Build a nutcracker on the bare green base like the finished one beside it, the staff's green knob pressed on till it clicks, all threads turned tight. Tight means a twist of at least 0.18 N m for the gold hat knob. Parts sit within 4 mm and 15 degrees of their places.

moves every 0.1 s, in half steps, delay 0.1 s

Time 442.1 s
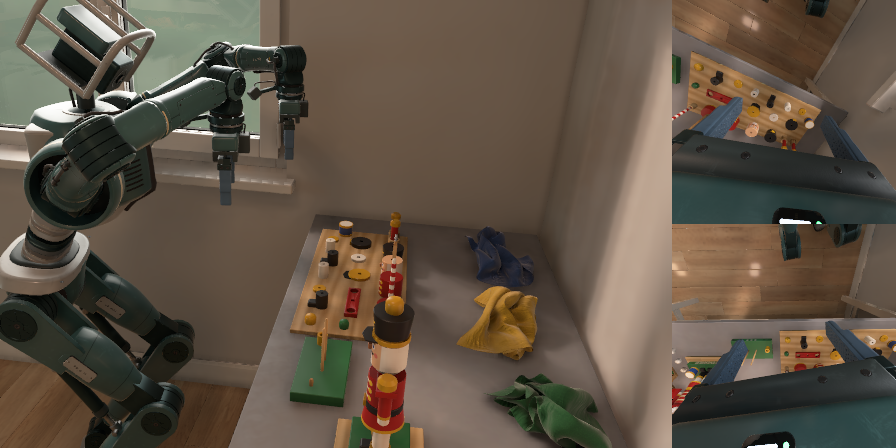C524 R452616537499600500491500600110e414574473 L477615609500600500490500599110e428573665

hold
R500494500 L500494500
R500482500e500482500 L500482500e500482500
R500466500e500464500 L500466500e500464500
R500452500e500454500 L500452500e500454500
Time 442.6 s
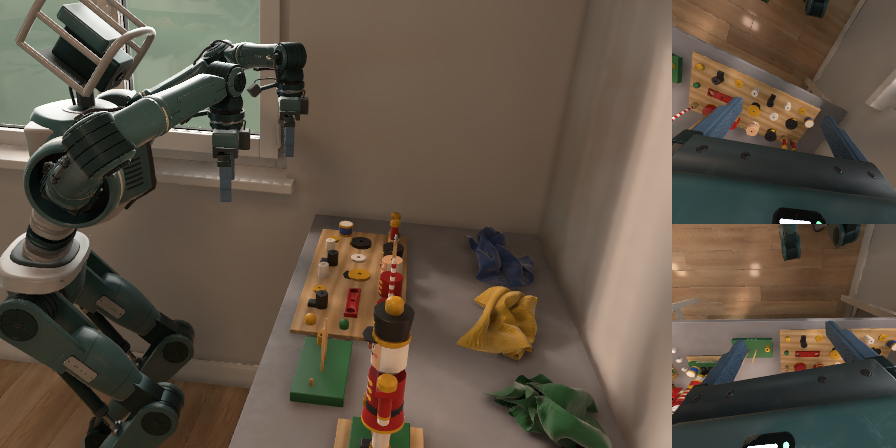C524 R452613537499600500491500600110e414573474 L477613609500600500490500599110e428572665

R500446500e500454502 L500446500e498454498
R500452500e500456502 L500452500e498456498
R500458500e500460500 L500460500e500460500
R500464500e500462500 L500464500e502462500
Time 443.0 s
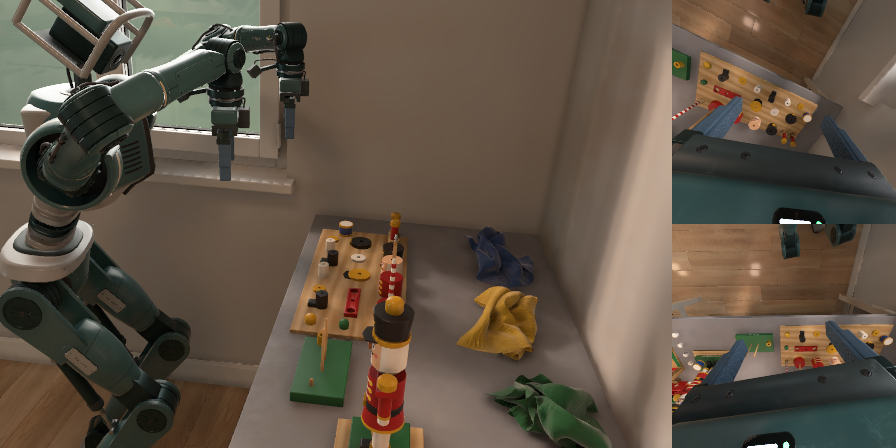C524 R452603537500600500491500600110e414563474 L477602609500600500490500599110e428562664

R500472500e500464498 L500472500e502464502
R500486500e500476498 L500486500e501476504
hold
hold
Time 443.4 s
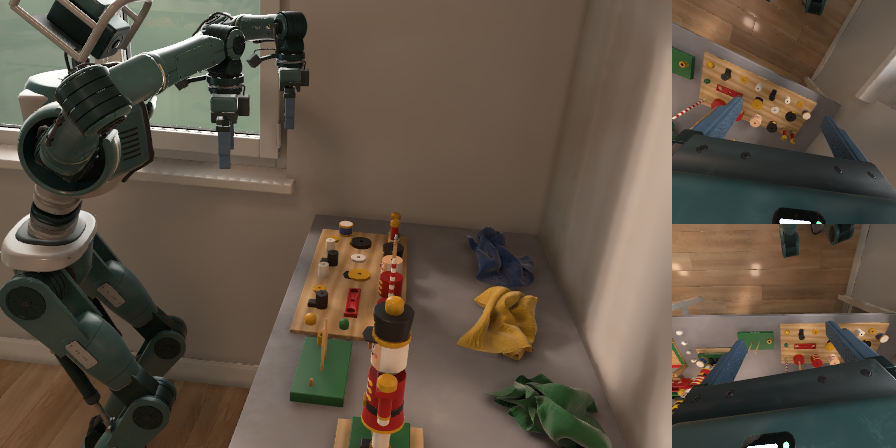C524 R452598537499600500491500600110e414556474 L477597609500600500490500599110e428555665

hold
hold
hold
R500500500 B502497499
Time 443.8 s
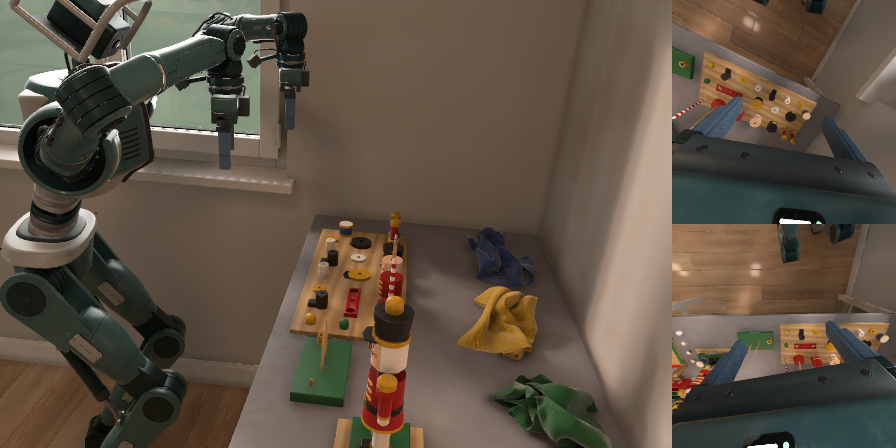C524 R452598537499600500491500600110e414556474 L477597609500600500490500599110e428555665

B506493496
B510488493
B514483491
B518478489
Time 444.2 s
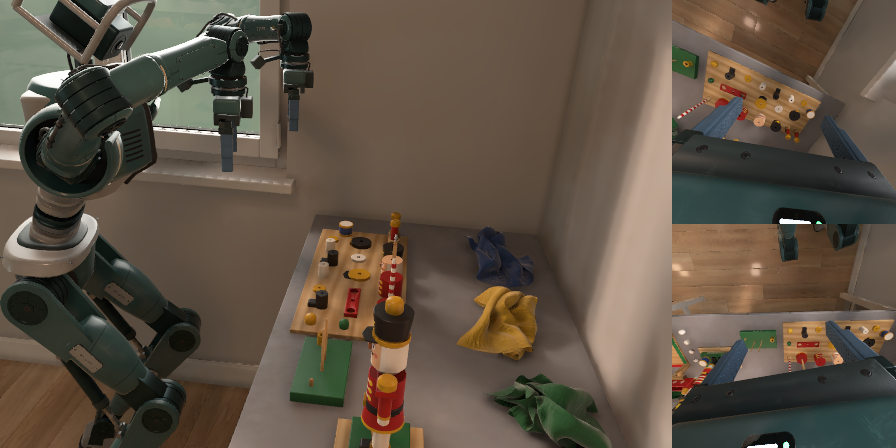C524 R454598533500600500492500600110e415556471 L480597604500600500491500600110e432555662

B521473487
B524470485
B526467483
B528465481
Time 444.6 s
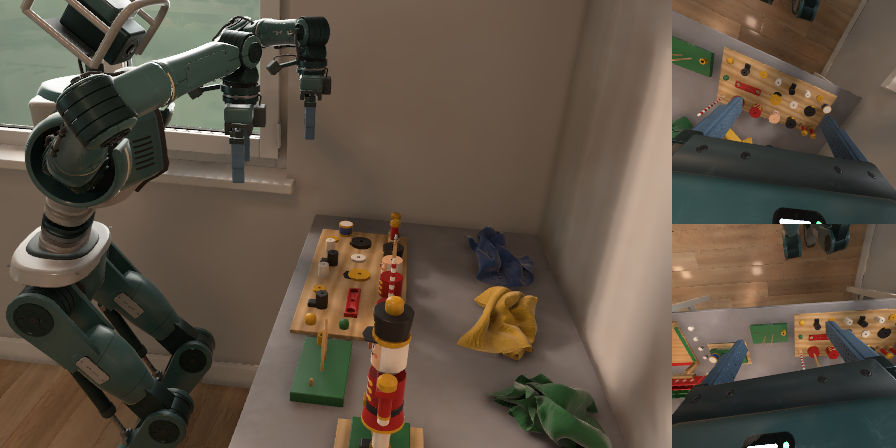C524 R463598518500600500496500600110e420556459 L491597588500600500495500600110e444555649

B529463481
B530462481
B530462480
B530462480
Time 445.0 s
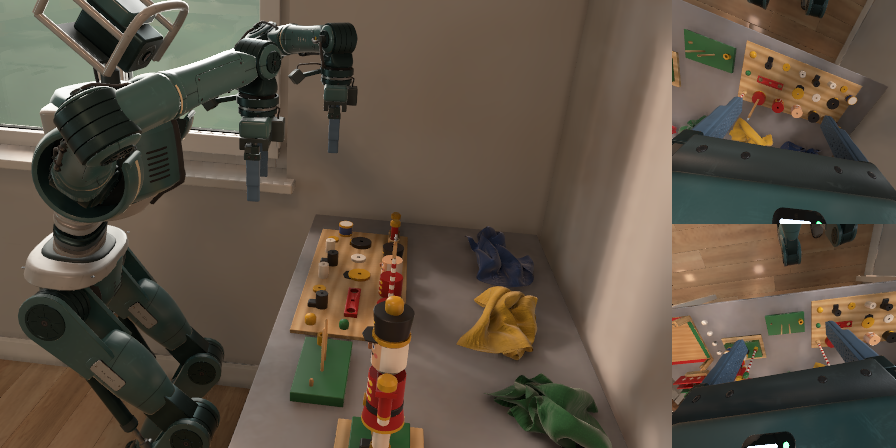C524 R473598497500600500502500600110e427556441 L505597566500600500501500600110e461555629

B529464481
B527466483
B525468484
B522471485
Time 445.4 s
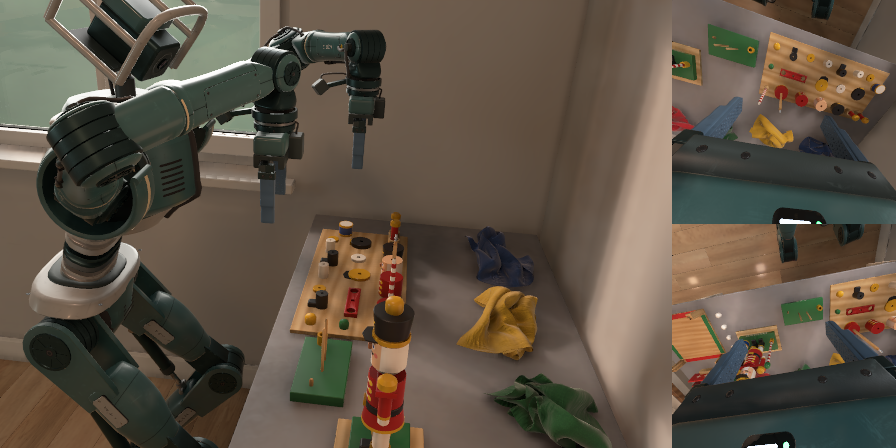C524 R481598477499600500507500600110e432556423 L518597544500600501507500600110e477555609

B519475487
B516480490
B513485492
B509490494
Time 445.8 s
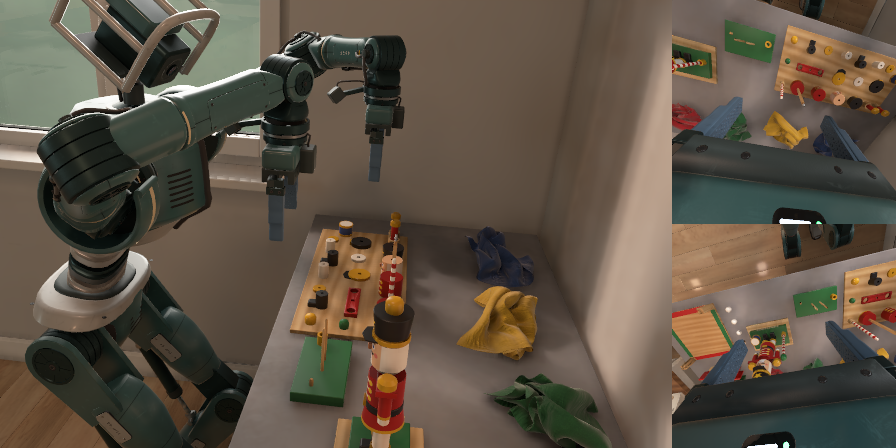C524 R486598462499600500511500599110e436556408 L525597528500600501510499599110e489555592

B504495497
hold
hold
hold
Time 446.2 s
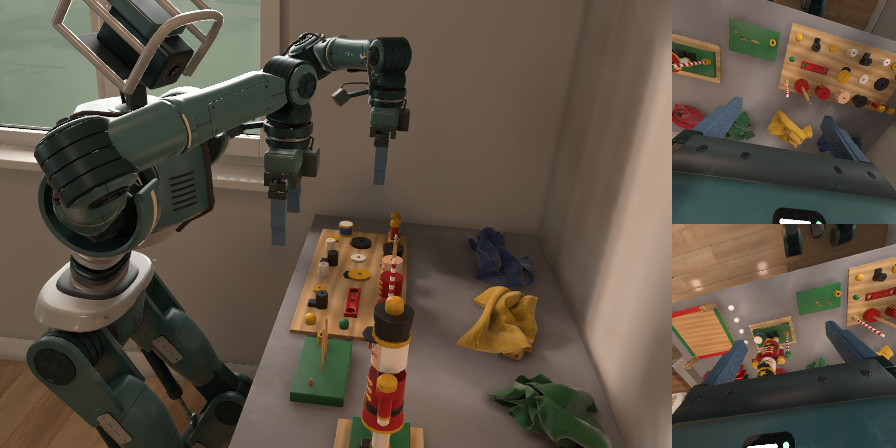C524 R487598461500600500512500599110e436556406 L526597526500600500511500599110e490555590

hold
hold
hold
R501520494511504496500 L500500500500500500460
R501542486522506490500 L500500500500500500460
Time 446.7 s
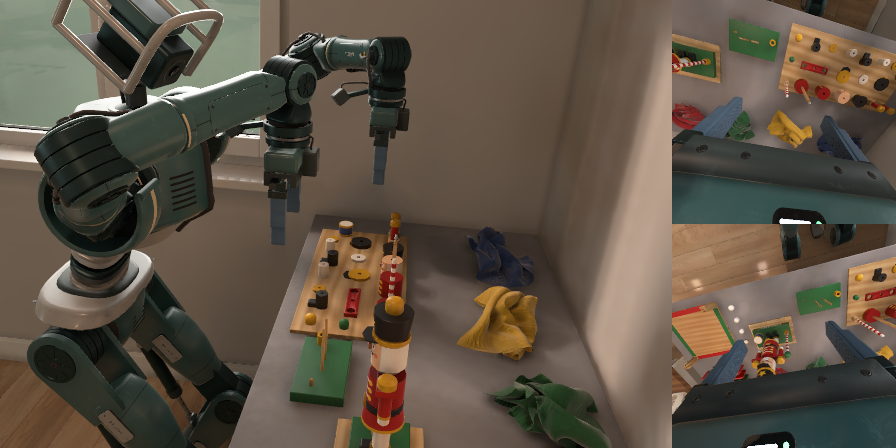C524 R487600461501600503513497599110e435558405 L526597526500600500511500599108e490555591

R500556480529508487500 L500500498500500500460
R500558480533508486500 L500500500500500500460
R502558480534510484500 L500500500500500500460
R502560478534510484500 L500500500500500500465
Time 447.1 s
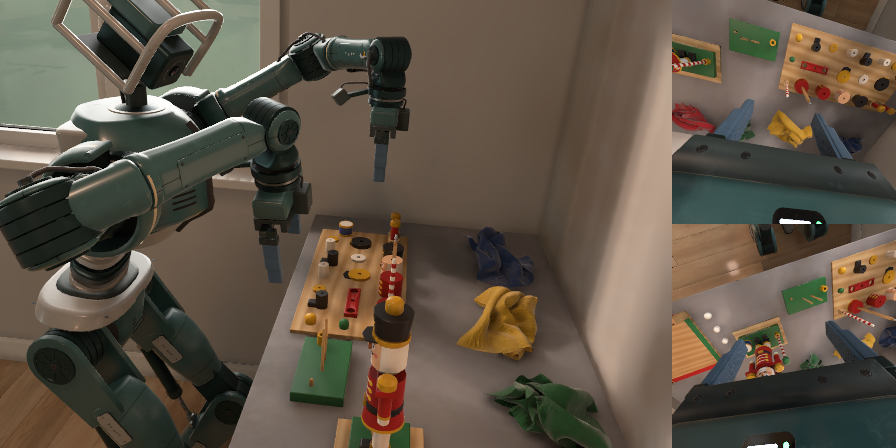C524 R487610457510597523517476596110e428570397 L526597526500600500511500599076e490555591

R502560478533510486500
R502558480533508486500
R502556478534510484500
R502556478533510486500
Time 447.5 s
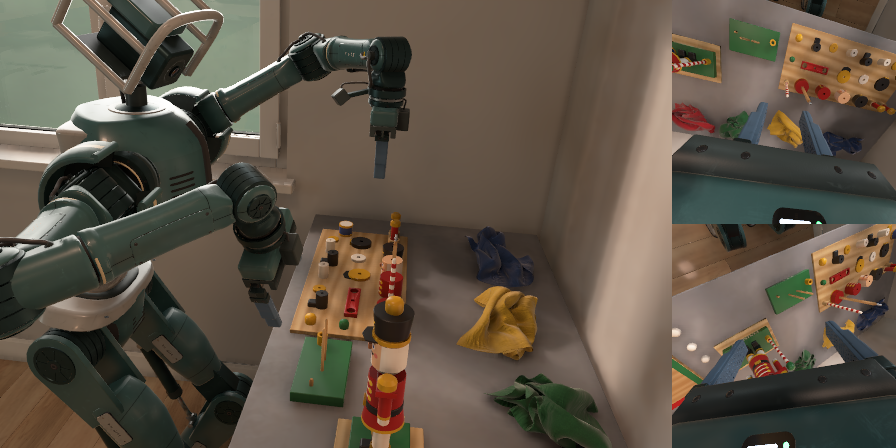C524 R487624452524585547520448583110e409593391 L526597526500600500511500599046e490555591

R502550480529508487500
R502540482525506489500e449552510
R500522490514504493500e470530506
R500508498e491510502
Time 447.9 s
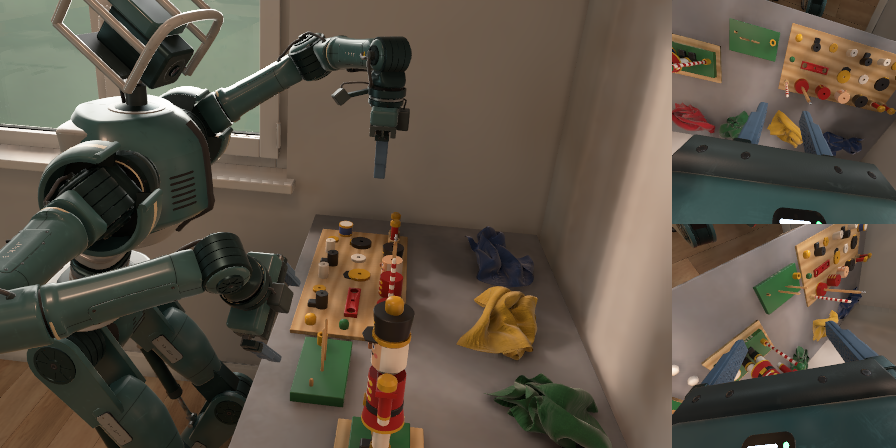C524 R487633448533573560518433572110e398603393 L526597526500600500511500599046e490555591

hold
R500498500
hold
L498500498
L496502491496498501500
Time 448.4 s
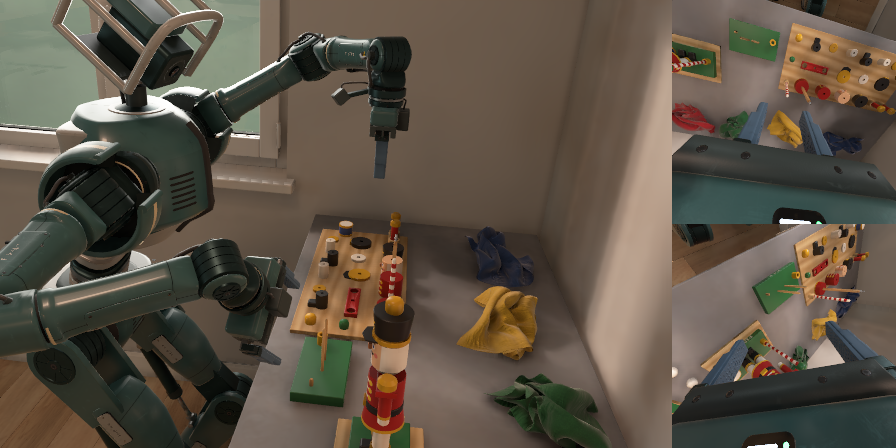C524 R487633448533573559519433572110e398603393 L526597526500600500511500599046e490555591

L491504482489496504500
L487504473484494507500e501502506
L483504464480494510500e499500506
L476502455473490511500e500502510
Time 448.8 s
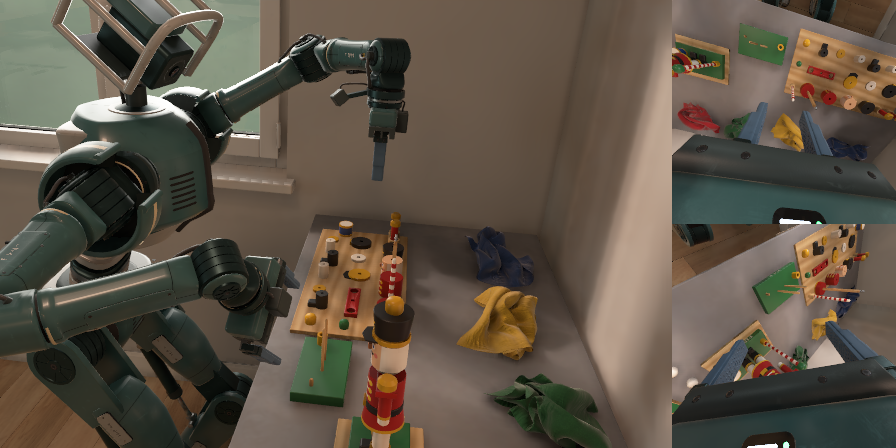C524 R487633448533573559519433572110e398603393 L524598521496600492508509599046e491556591

L472498448468488516500e504508511
L469492439466484520500e504510511
L464486432460480525500e504510511
L461476427457476530500e503512515
